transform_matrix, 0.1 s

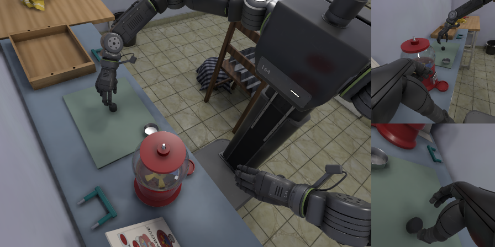R 516 -392 868, 0 1 -100, 71 71 0, 52, tips 12 7 105, 19 71 105, 6 71 105, -8 34 56, -18 33 49. L 364 162 1041, -43 -38 -82, -65 76 0, 81, tips 13 10 103, 18 -89 104, 3 -90 105, -11 -90 102, -24 -88 86. Base. Camera 704 176 1528, -45 -39 -80, -80 59 16
right matrix: -0.707 0.707 -0.005 0.516 0.707 0.707 0.009 -0.392 0.010 0.003 -1.000 0.868; gripper: 0.052; thumb: 0.012 0.007 0.105; index: 0.019 0.071 0.105; middle: 0.006 0.071 0.105; ring: -0.008 0.034 0.056; little: -0.018 0.033 0.049
left matrix: -0.622 -0.654 -0.431 0.364 -0.535 0.757 -0.376 0.162 0.572 -0.004 -0.820 1.041; gripper: 0.081; thumb: 0.013 0.010 0.103; index: 0.018 -0.089 0.104; middle: 0.003 -0.090 0.105; ring: -0.011 -0.090 0.102; little: -0.024 -0.088 0.086
base: 0.000 0.000 0.000

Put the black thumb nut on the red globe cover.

right matrix: -0.706 0.708 -0.003 0.516 0.708 0.706 0.003 -0.396 0.004 0.000 -1.000 0.856; thumb: 0.012 0.006 0.105; index: 0.019 0.071 0.106; middle: 0.006 0.072 0.105; ring: -0.009 0.034 0.055
left matrix: -0.622 -0.653 -0.431 0.364 -0.534 0.757 -0.376 0.162 0.572 -0.004 -0.820 1.041
